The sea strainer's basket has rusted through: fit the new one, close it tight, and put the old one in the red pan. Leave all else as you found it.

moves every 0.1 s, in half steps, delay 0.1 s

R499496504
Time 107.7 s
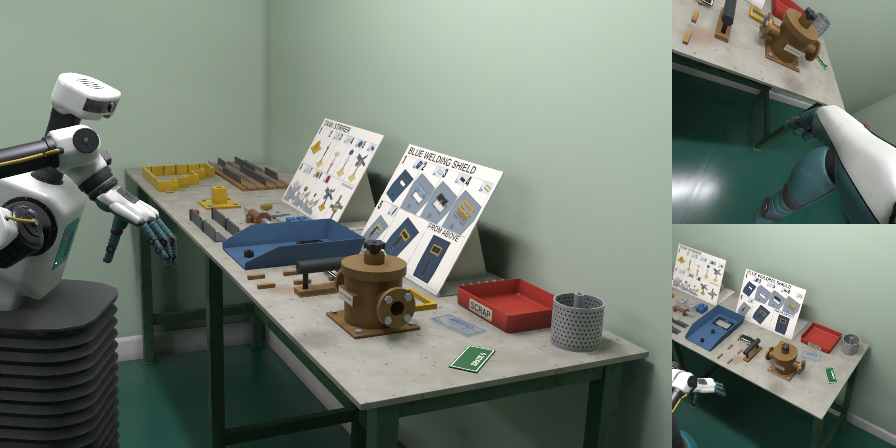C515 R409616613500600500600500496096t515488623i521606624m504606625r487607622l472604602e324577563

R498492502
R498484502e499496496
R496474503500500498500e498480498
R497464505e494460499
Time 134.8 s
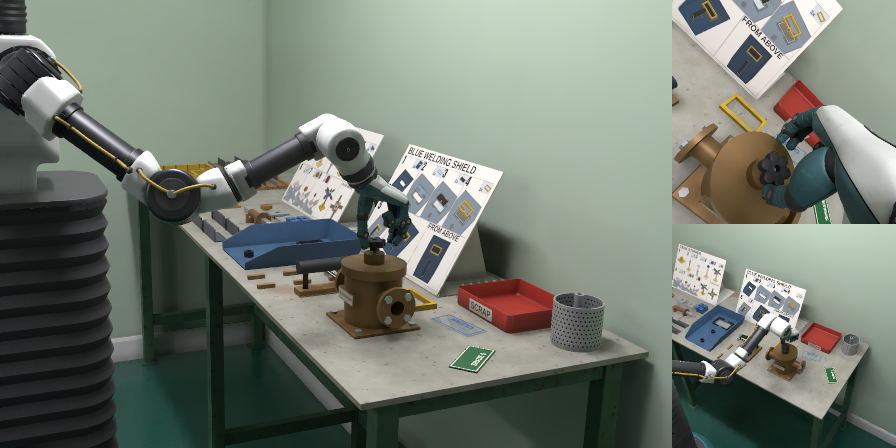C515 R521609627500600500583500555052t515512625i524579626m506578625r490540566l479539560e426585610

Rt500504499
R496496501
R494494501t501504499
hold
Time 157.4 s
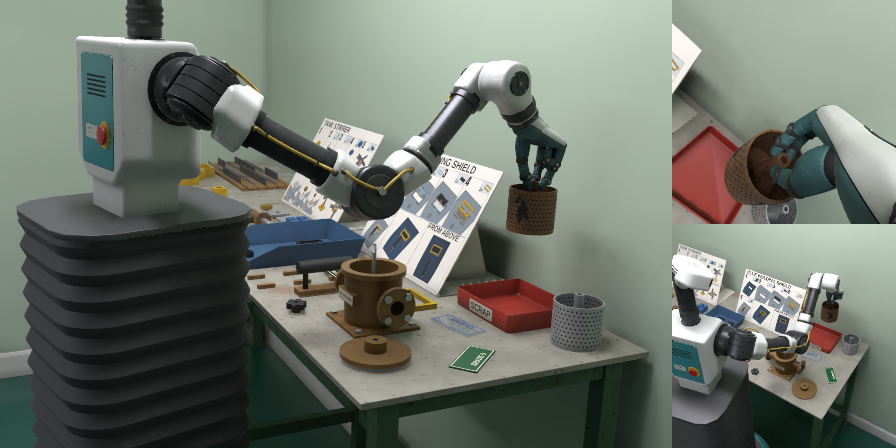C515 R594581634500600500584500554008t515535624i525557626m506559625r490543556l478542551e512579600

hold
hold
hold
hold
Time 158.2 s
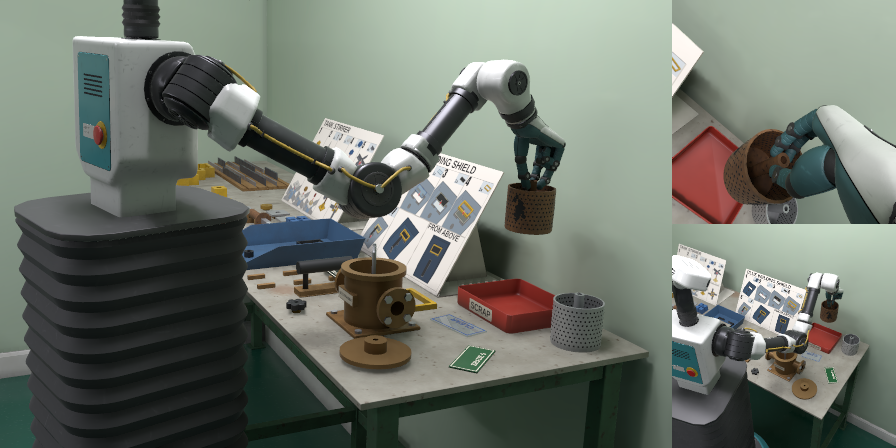C515 R593581634500600500584500554008t516535624i525557626m506559625r490543556l478542551e512579600

R494512504500498500500
R490532508
R484556513500496500500t502515494
R479568517500494500500
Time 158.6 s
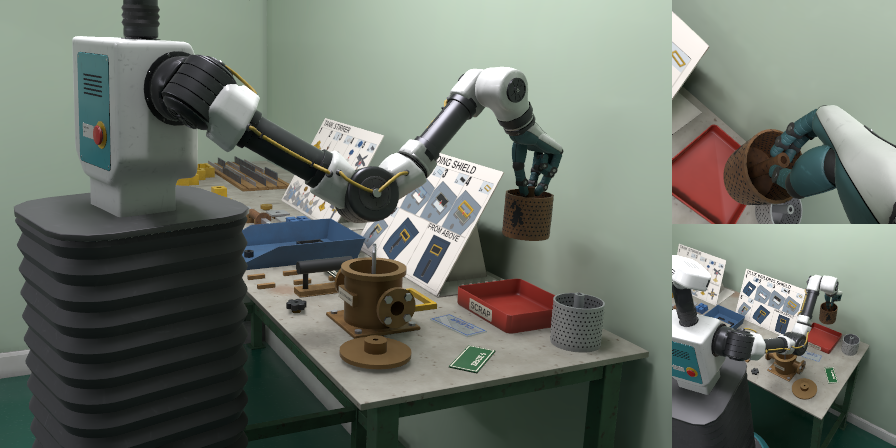C515 R593586635500600500584500554008t516535624i525557626m506559625r490543556l478542551e511581600

R477574519500494500500
R479576519500494500500
R479576519500494498500
R479574519500494498500
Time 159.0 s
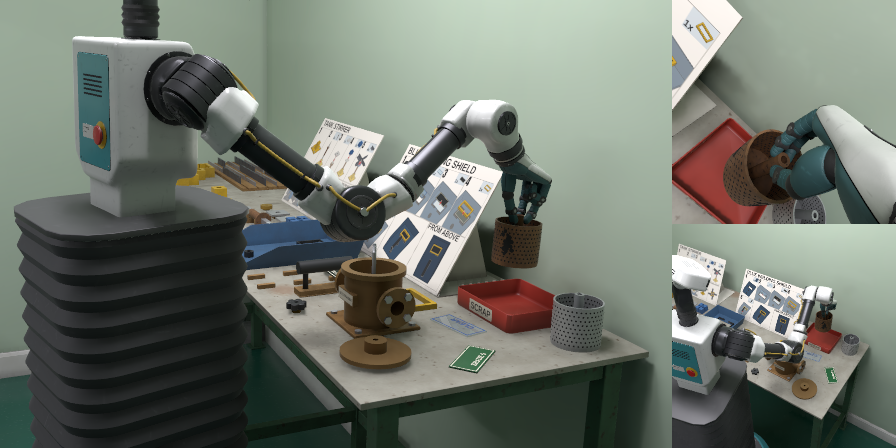C515 R589601639500600500582500558008t515535624i525557626m506559625r490543556l478542551e506589598

R481562515500494500500
R486548514
R492524508500498500500
R494508504
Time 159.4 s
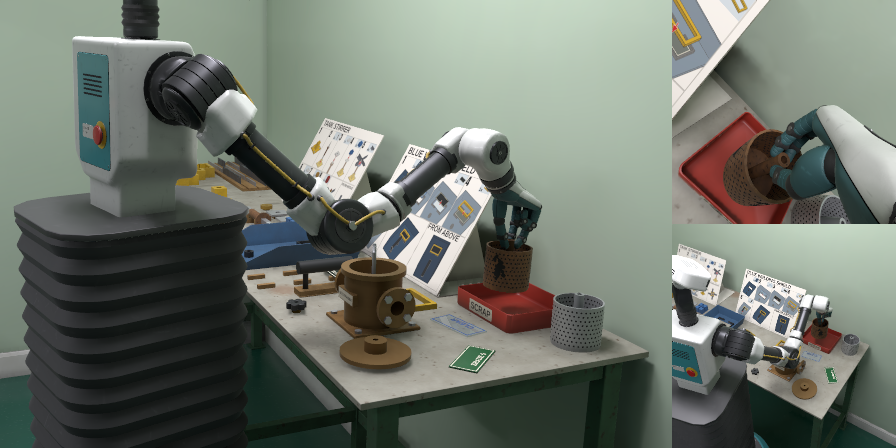C515 R586614642500600500580500560008t515535624i525557626m506559625r490543556l478542551e500595598

hold
R496494500
hold
R498504500
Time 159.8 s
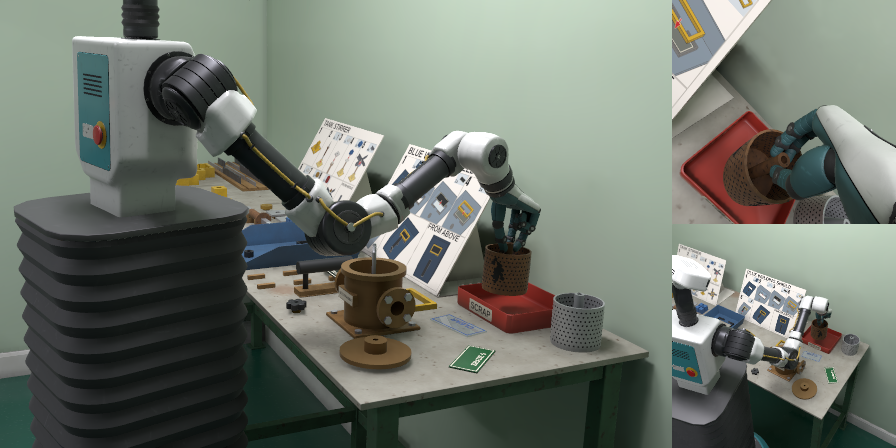C515 R586614642500600500580500561008t515535624i525557626m506559625r490543556l478542551e499596598

R502526502
R502542502
R502544502
R500536502
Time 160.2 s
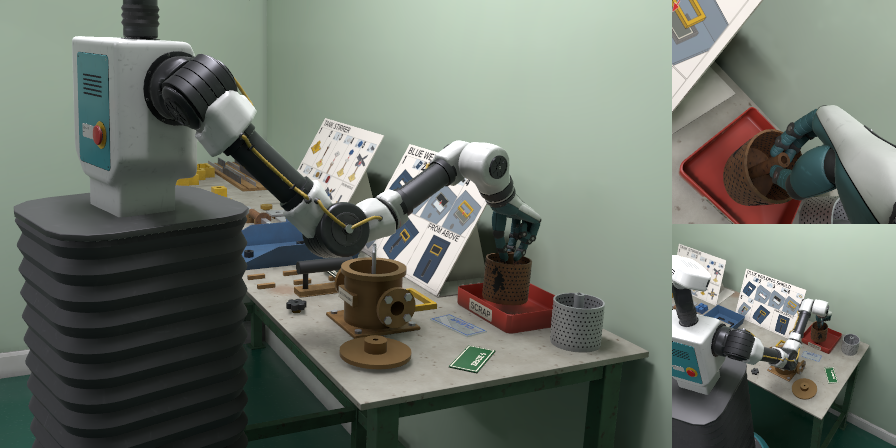C515 R587619642500600500580500561008t515535624i525557626m506559625r490543556l478542551e499597598

R500528502
R498516500
R498504500
hold
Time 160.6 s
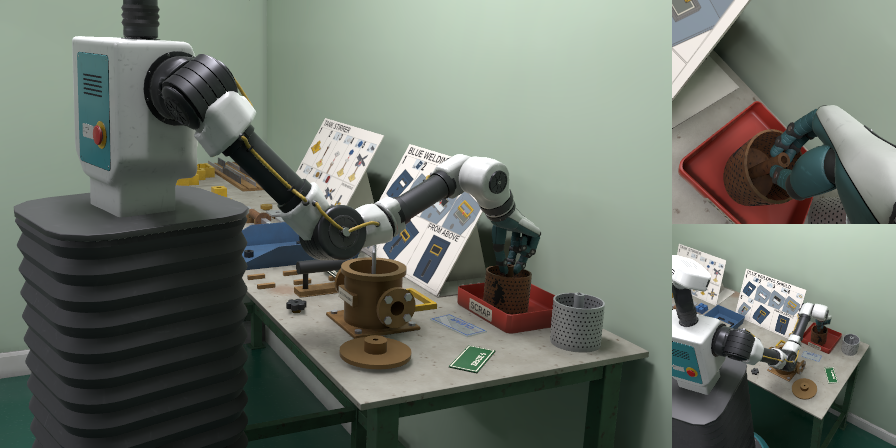C515 R587626643500600500580500561008t515535624i525557626m506559625r490543556l478542551e497598598

hold
R498496500t502508498i498495498m500497499
Rt500499500i500499500m500499500
Rt500498500i500502500m500502500
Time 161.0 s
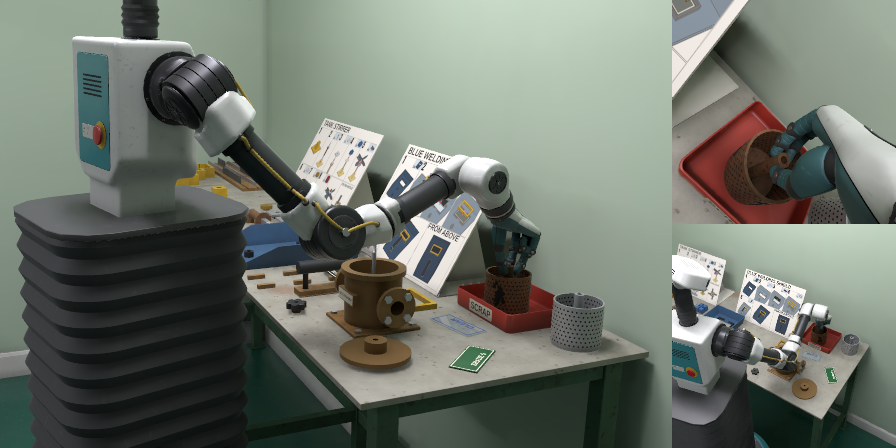C515 R587627642500600500580500561009t515534624i525557626m506559625r490543556l478542551e497598598

R496492500t500496500i500504500m500504500
R496474500t500490500i500513500m500512500r500499502l500499501
R498454498t500489500i499515499m500513500r500496503l500500503
R511440480500502500500t500493500i499510499m500508500r500499505l501498504
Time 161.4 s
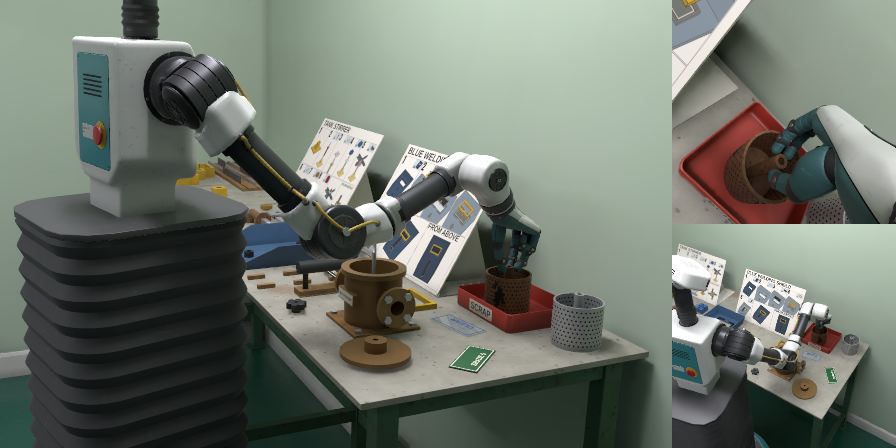C515 R587624642500600500580500561024t515527624i525565626m506566625r490542557l478541552e497598598

R523440459500504500500r500499504l501498506
R540462433500508500500r500502505
R551484416500512500500r500499505l500499504
R557500404500514500500i500499501r500499504
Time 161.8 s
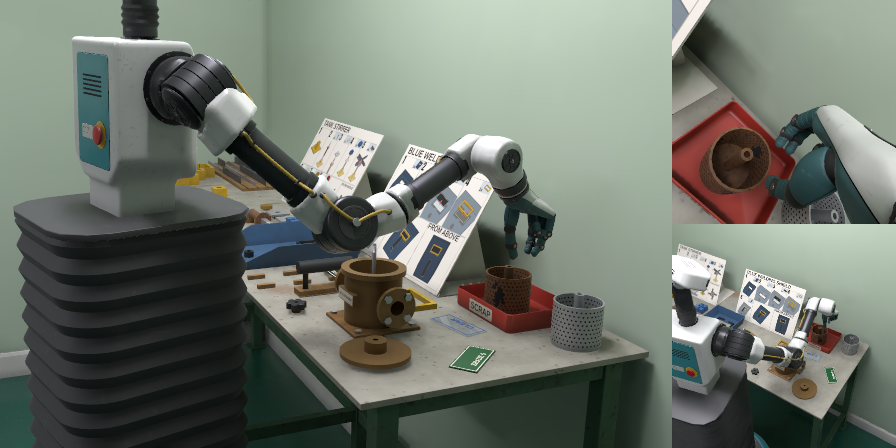C515 R592615635500600500581500558035t515522624i524572625m506572625r490541562l479539557e502593594

R557502404500512500500
R555500408500512498500r500500501
R553500412500512498500
R542500425500510498500
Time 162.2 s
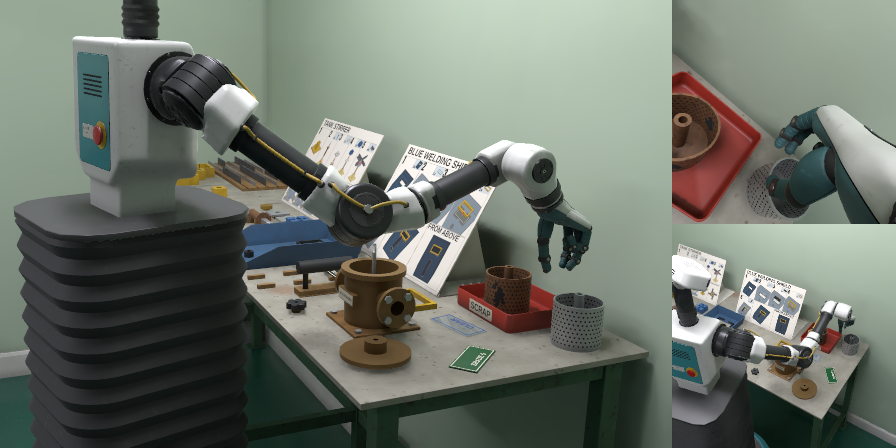C515 R605616614500600500586500550034t515522624i524571626m506572625r490540566l478539559e508586585

R532498443498508500500
R515498468
R504496488
R498496500500500498500
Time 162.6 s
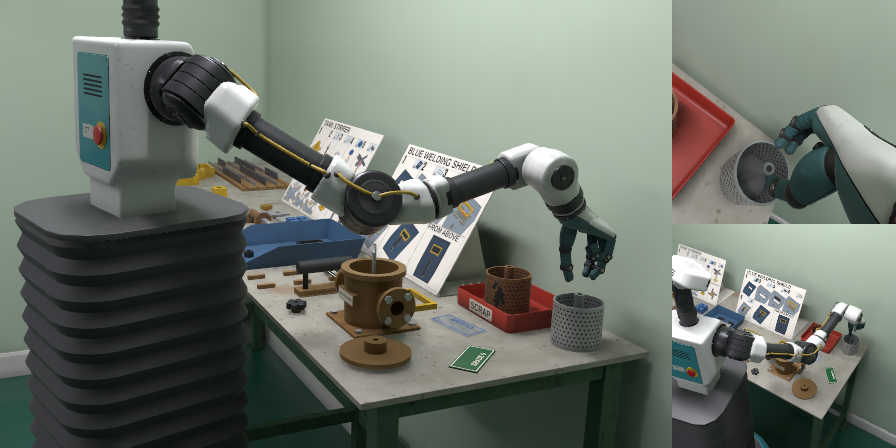C515 R611617605499600500589501546034t515522624i524571626m506572625r490540566l478539559e512580583

hold
hold
R496514496
R496530494
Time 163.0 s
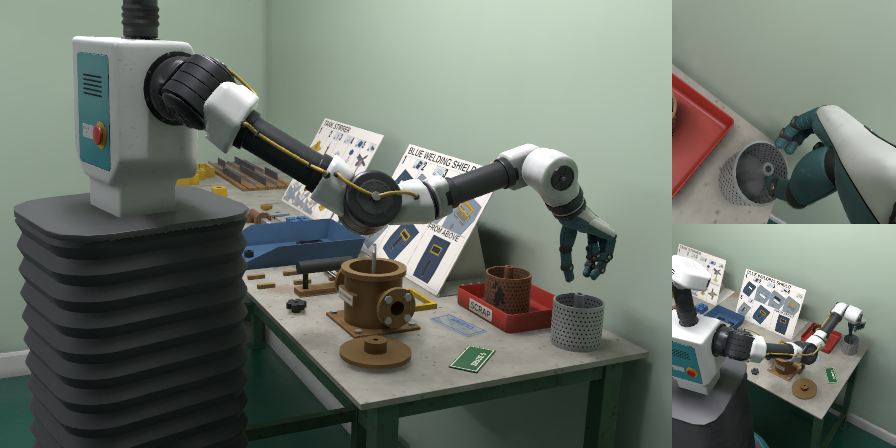C515 R611617605500600500589500546034t515522624i524571626m506572625r490540566l478539559e512581583

R494538496
R496532498
R496530500
R496526500
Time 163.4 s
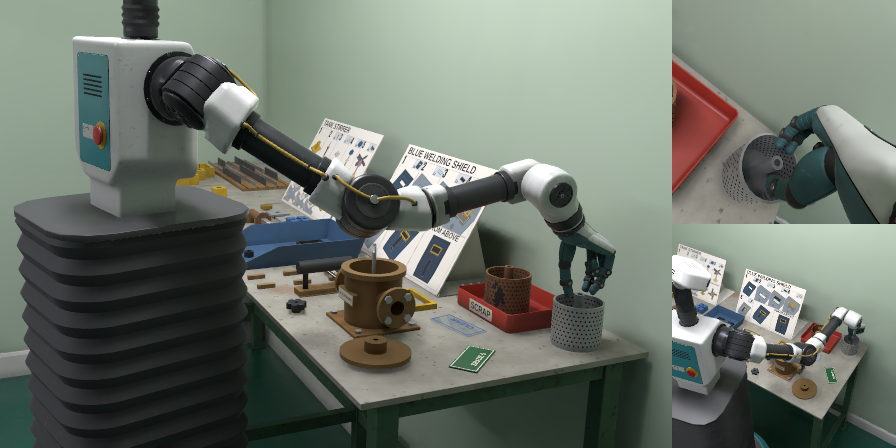C515 R611625604500600500589500546034t515522624i524571626m506571625r490540566l478539559e511582583

R496516500
hold
hold
hold
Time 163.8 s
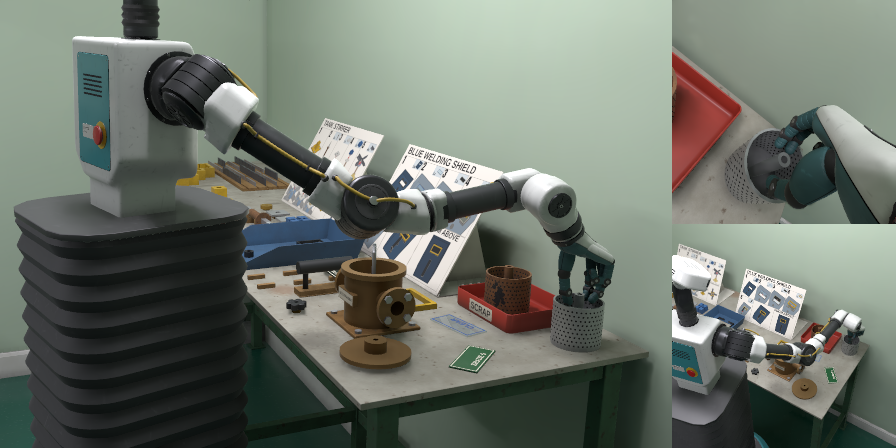C515 R611628604500600500589500546034t515522624i524571626m506571625r490540566l478539559e511583583

Rt500504501i500494500m500496501
R496496502
Rt500504500i500493499m500496500
Rt500506500i500493500m500494500
Rt500506500i500494500
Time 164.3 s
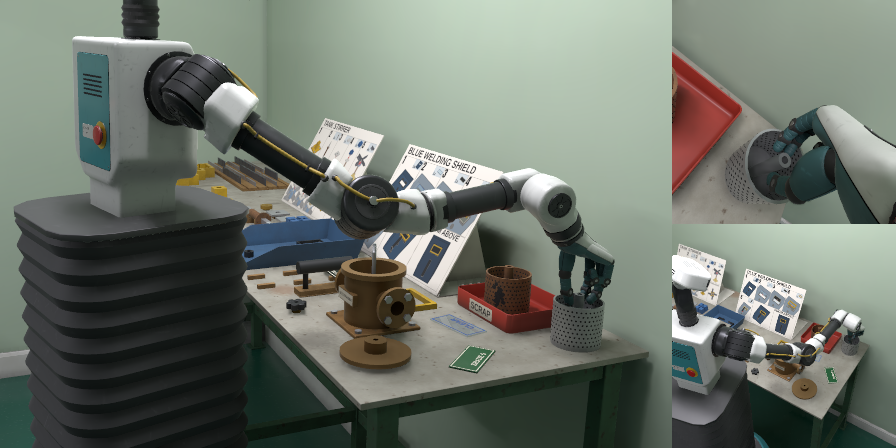C515 R611628604500600500589500546025t515526625i524564625m506567625r490540566l478539559e511583584

Rt500505500i500495500m500495500
Rt500505500i500494500m500494500
Rt500505500i500498500m500495500
Rt500505500m500495500
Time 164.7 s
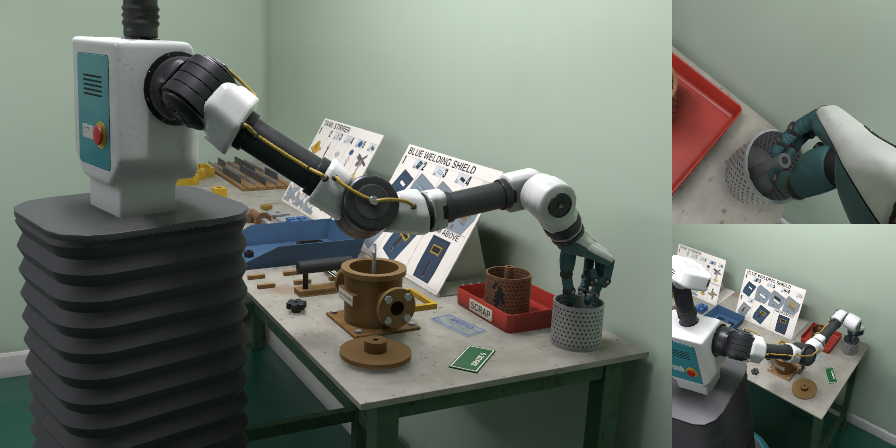C515 R611628604500600500589500546013t515532625i524559626m506561626r490540566l478539559e511583584

Rt500504499i499496499m500498499
Rt501510496i499492497m500496497r500500498l500500499
Rt501513495i498490497m500494496r500500497l501500497
R496482500i498492497
R496458500t501513496i498493498m500494498r500500497l501501497
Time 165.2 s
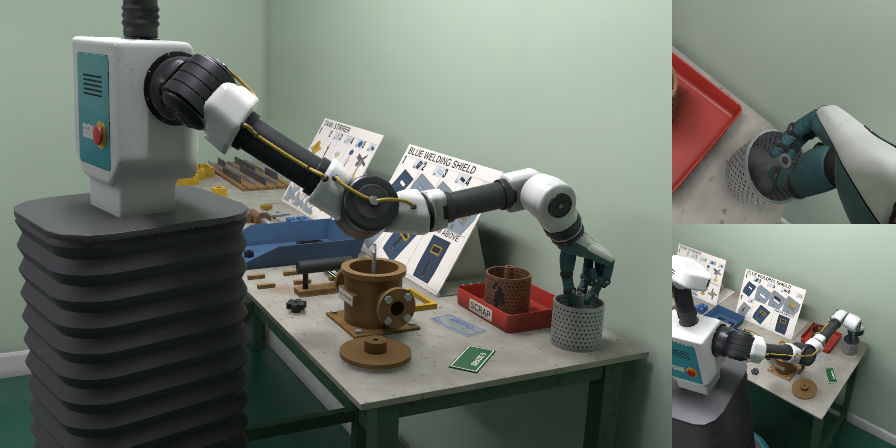C515 R611628604500600500589500546009t515534624i524556625m506559625r490540564l479539558e511583584

R494434506t501514496m499493498r500500497l501501497
R485418518t501515495i498492497m499492497
R475414533500498500500t502517494i498491496r500500497l500500498
R466418549500496500500t502517494i498490496m500491496l500500498
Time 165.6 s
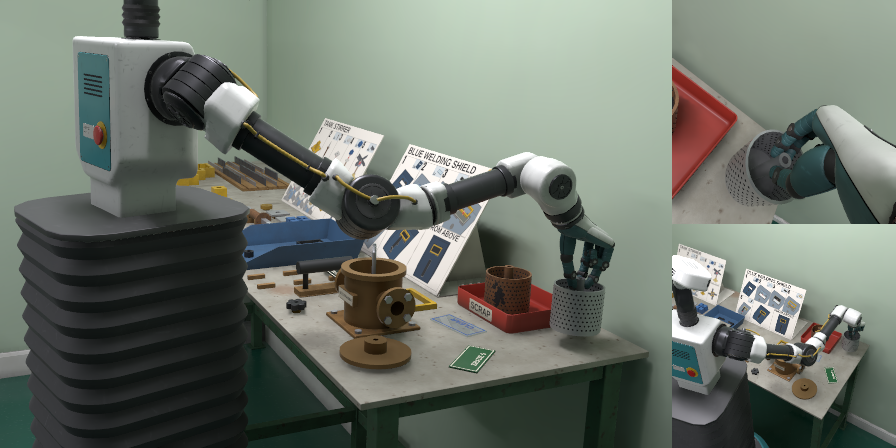C515 R610619605500600500589500546009t515534624i524557626m506559626r490540561l479540554e511582582

R460426561500494500500i498491497r500501497l500500498
R458428565l500501498
R458428565500496500500
R458426567500494500500t501517494r499501499
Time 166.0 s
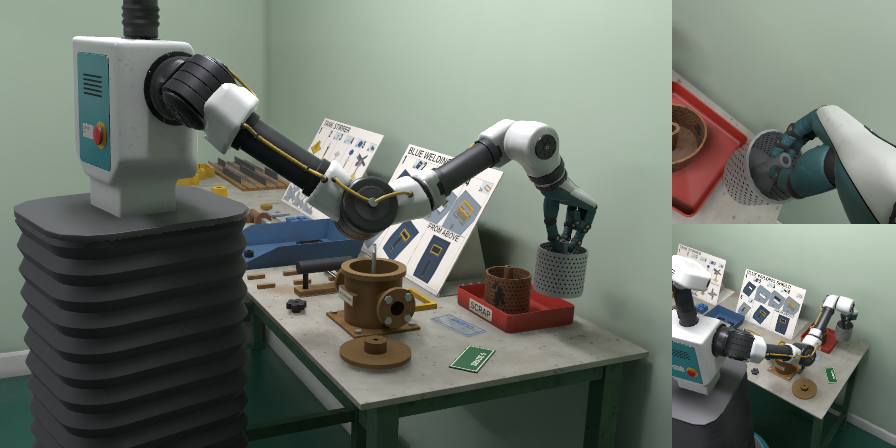C515 R604604616500600500587500549008t516535624i524556626m506559625r490541558l479540552e510583585

R458428567500494502500
R458428565500494502500r499501499l500501499
R460434559
R464442551500496500500
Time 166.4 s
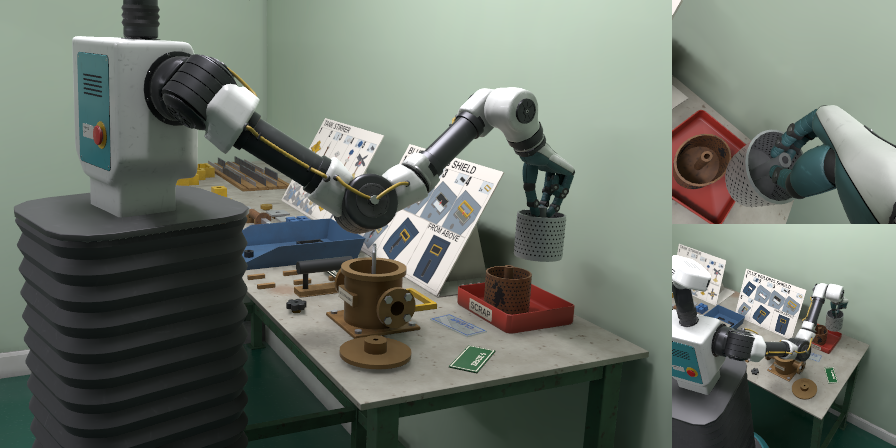C515 R596591628500600500586500552008t515535624i524556626m506559625r490542557l478541551e511583593

R475458535
R485476518500498500500
hold
hold
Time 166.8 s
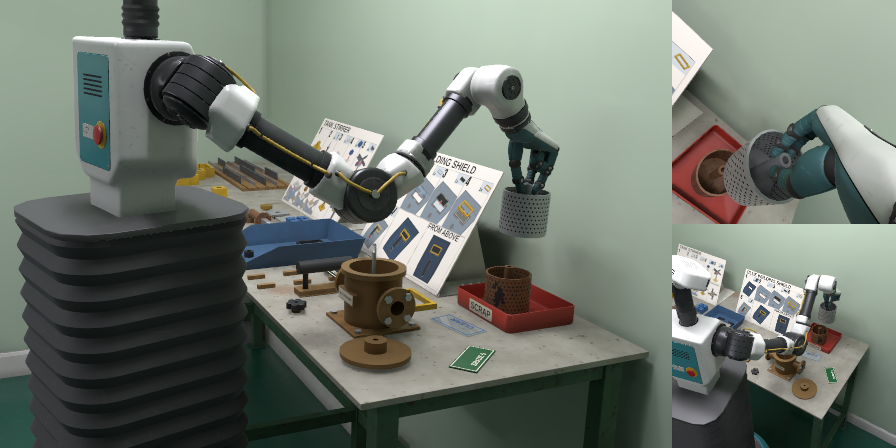C515 R591584636500600500585500553008t515535624i524556626m506559625r490542556l478542551e511581600

hold
hold
B498504498
B493511494
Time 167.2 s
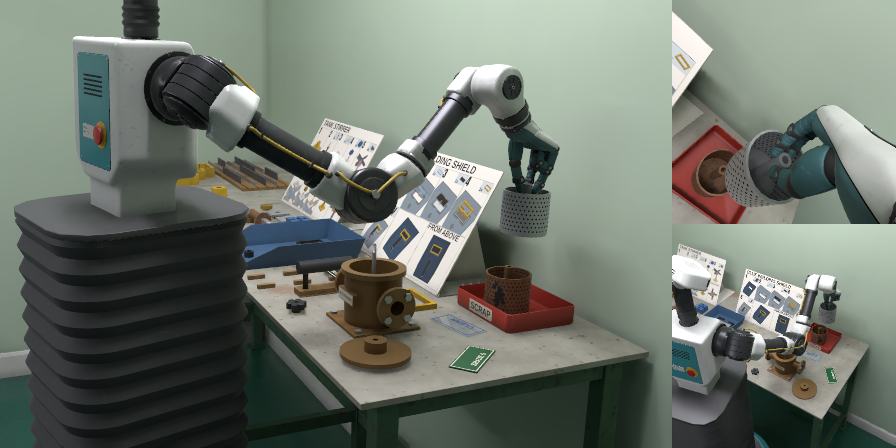C515 R591583636500600500584500554008t515535624i524556626m506559625r490542556l478542551e511581600

B488520489
B483528484
B479535481
B475540478
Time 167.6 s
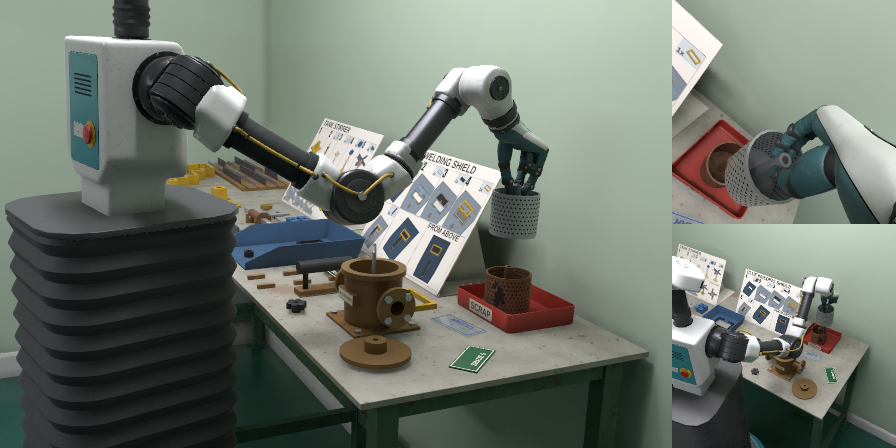C515 R584584633500600500586500551008t515535624i524556626m506559625r490542556l478542551e502582601

B473545475
B471549473
B470552471
B470552471
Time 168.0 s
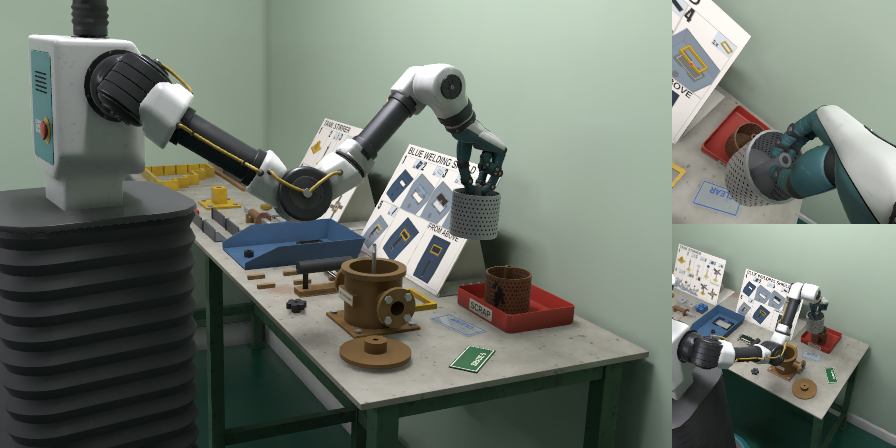C515 R563583629500600500589500545008t515535624i524556626m506559625r490542556l478542551e480581602

B470551471
B471550472
B472547474
B475542477
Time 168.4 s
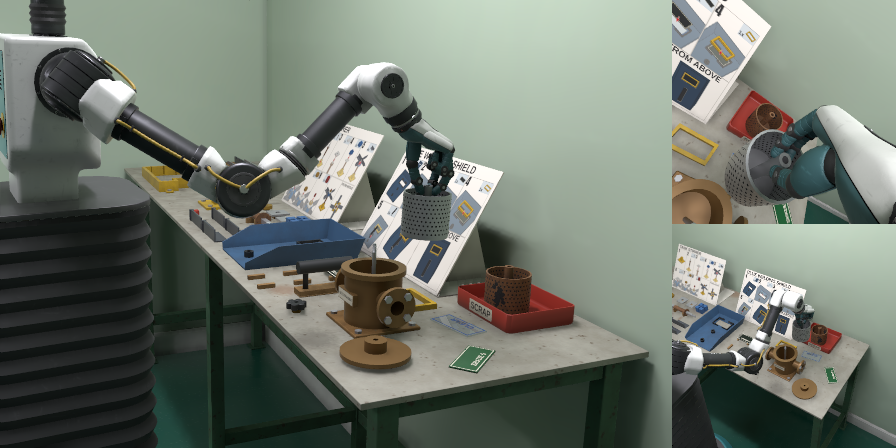C515 R542583627500600500593500538008t515535624i524556626m506559625r490542556l478542551e454581607

B478536480
B482529484
Rt500516494m500491495r500501499 B486523487
B492514492
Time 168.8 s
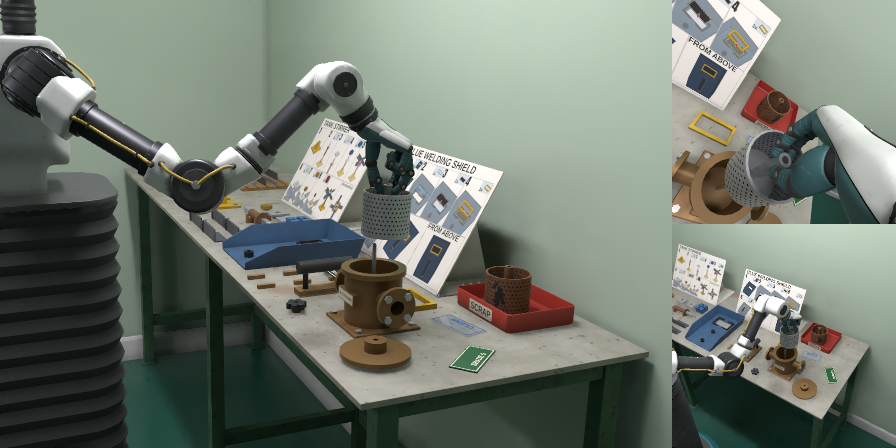C515 R522583625500600500595500531008t515535624i524556626m506559625r490542556l478542551e436581611

B497506496
hold
hold
hold
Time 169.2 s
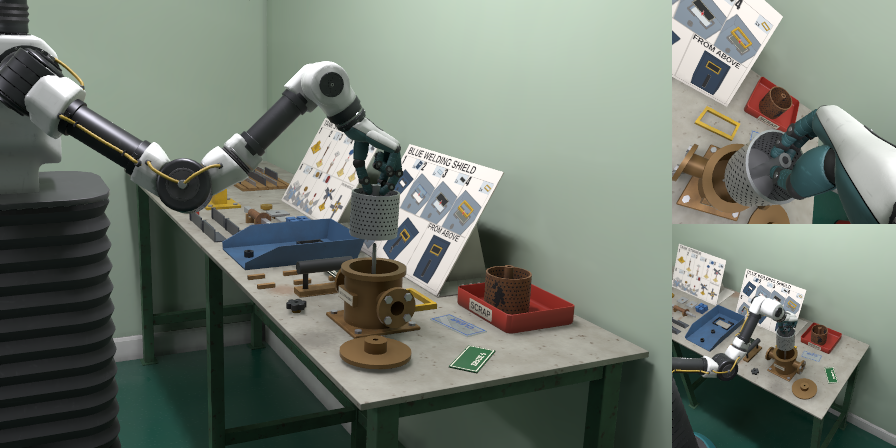C515 R518583625500600500596500529008t515534624i524556626m506559625r490543556l478542551e432581612

hold
hold
hold
hold
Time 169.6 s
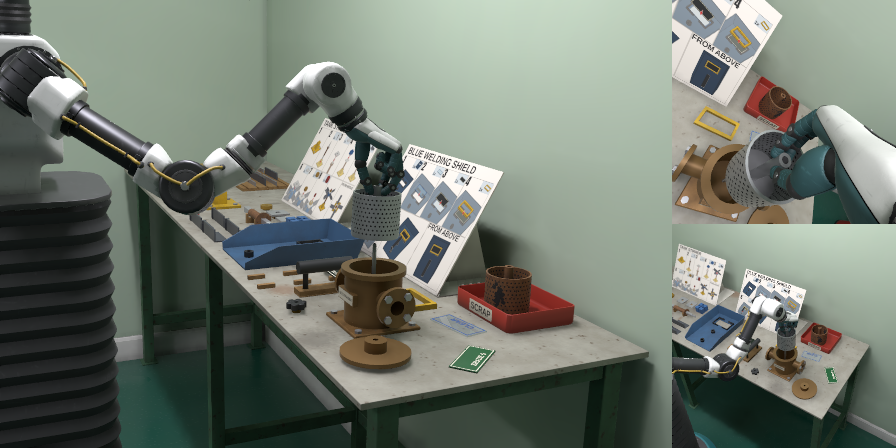C515 R518583625500600500596500529008t515534624i524556626m506559625r490543556l478542551e432581612

hold
hold
hold
R495500503501500498500
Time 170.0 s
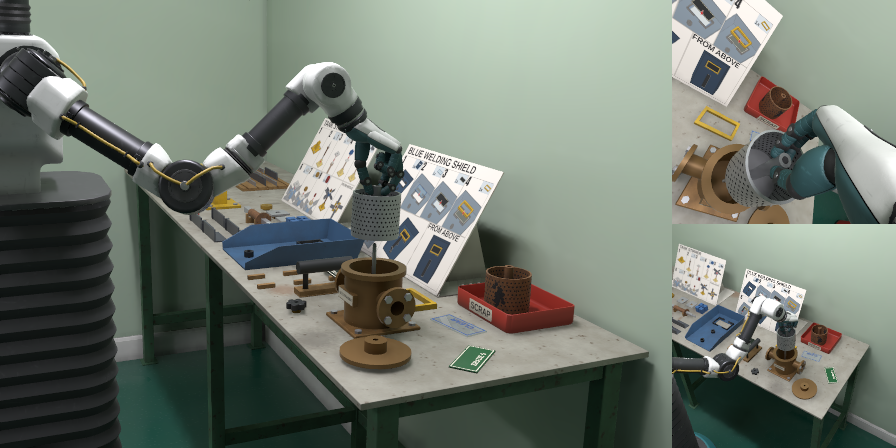C515 R519583625500600500596500530008t515534624i524556626m506559625r490543556l478542551e432581612

R493506506503500497500
R494510508505500495500
R496508507505500495500
R495504505
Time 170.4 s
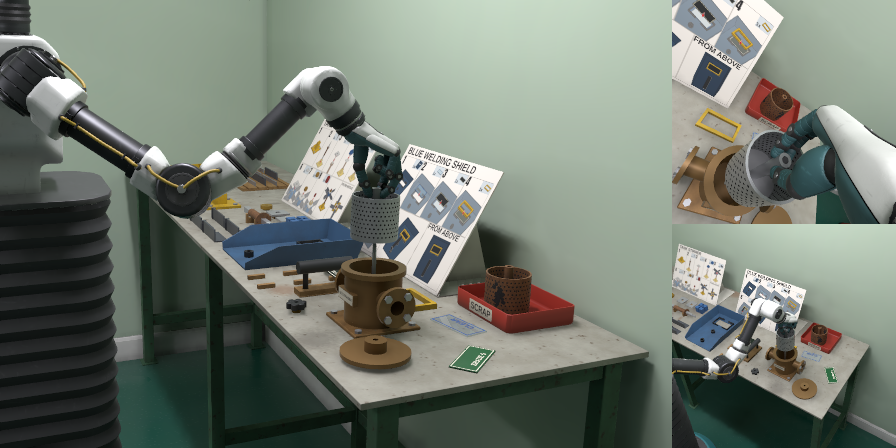C515 R518585626501600501596499530008t515534624i524556626m506559625r490543556l478542551e430583611

hold
R496496501
hold
hold
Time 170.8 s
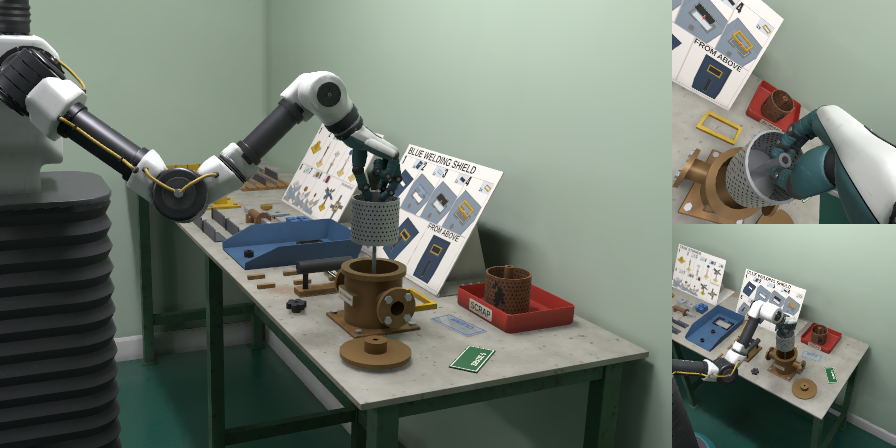C515 R518586626503600503595496530008t515534624i524556626m506559625r490543556l478542551e429585610

R498496500
R499498502
R499498502
R499498502t502517495
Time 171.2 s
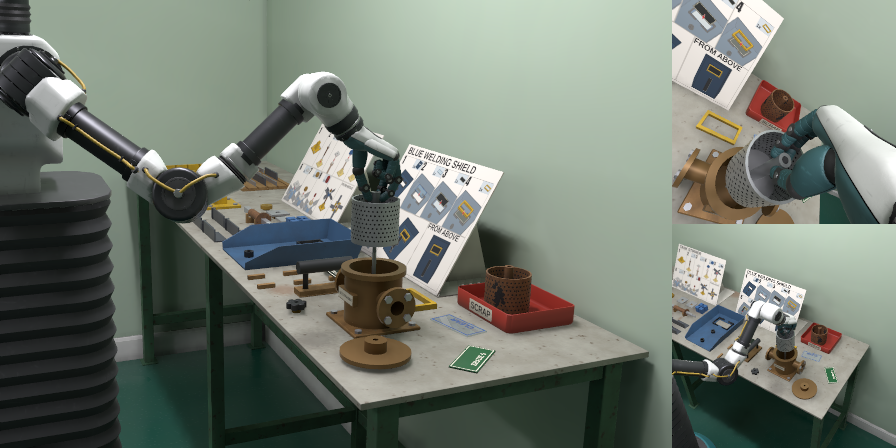C515 R518587626503600503595496529008t515534624i524556626m506559625r490543556l478542551e429585610

R498500500
R496504501
R496506501
R496506501
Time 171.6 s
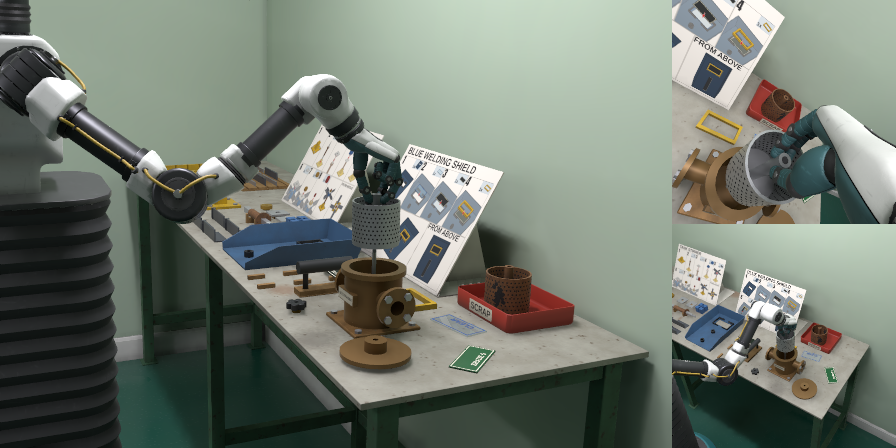C515 R518588626503600503595497530008t515534624i524556626m506559625r490543556l478542551e429585610

R496504501
R497504503
hold
R499498502
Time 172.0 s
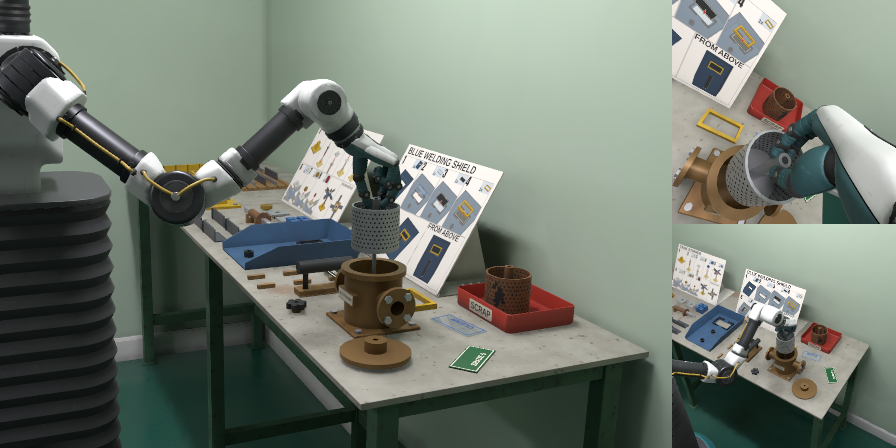C515 R518590626503600503595496530008t515534625i524556626m506559625r490543556l478542551e428586610

R498496500
hold
R496494501
R496496501
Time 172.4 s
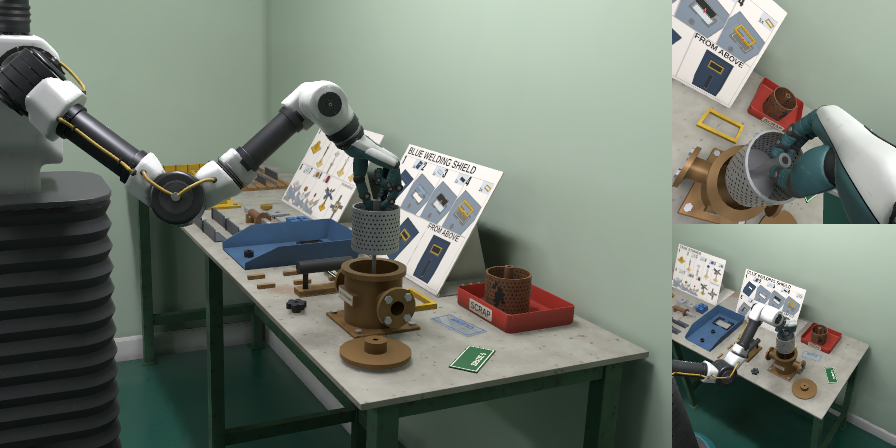C515 R518590626503600503595496530008t515534625i524556626m506559625r490543556l478542551e428586610

R496498499
R496502499502500500500
R496504499
R496508501
R496510501
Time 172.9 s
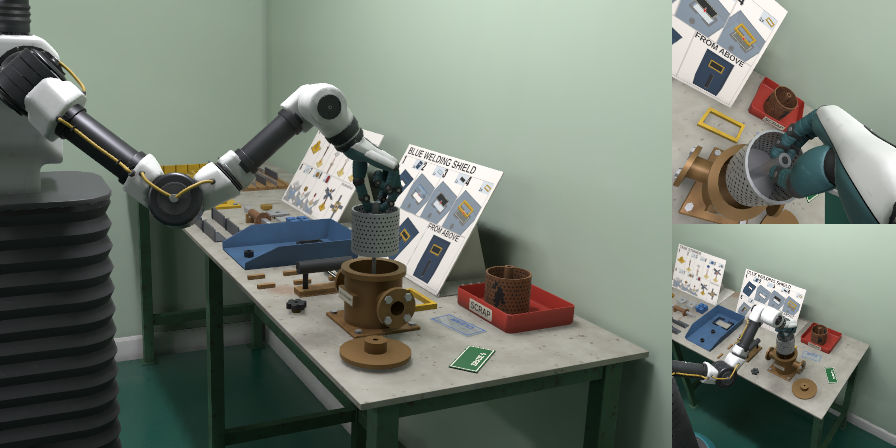C515 R518591626503600504595496530008t515534625i524556626m506559625r490543556l478542551e427587609

R497508503
hold
hold
R496496501
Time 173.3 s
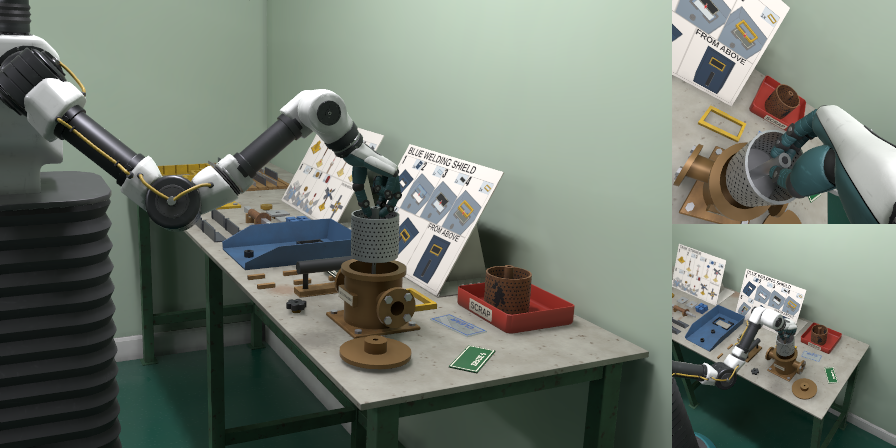C515 R518594626503600504595496529008t515534625i524556626m506559625r490543556l478542551e426588608

hold
R498498500
R498514500
R498534500
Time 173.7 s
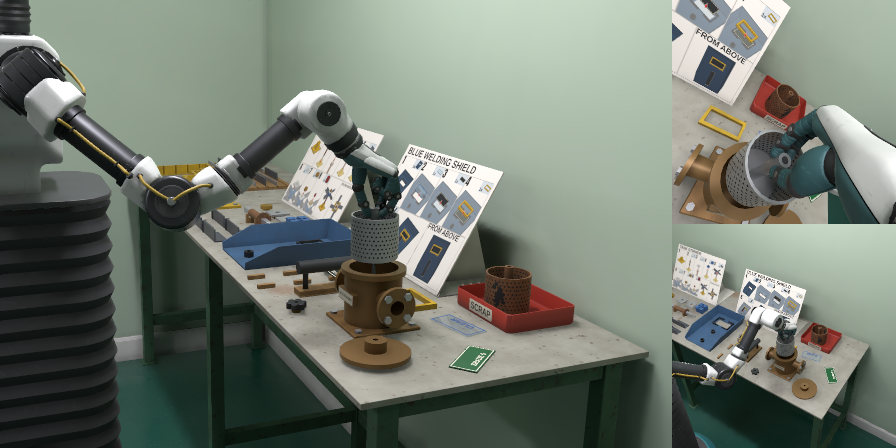C515 R518594626503600504595496530008t515534625i524556626m506559625r490543556l478542551e426588608

R496552501
R496556501
R496558501
R497560503
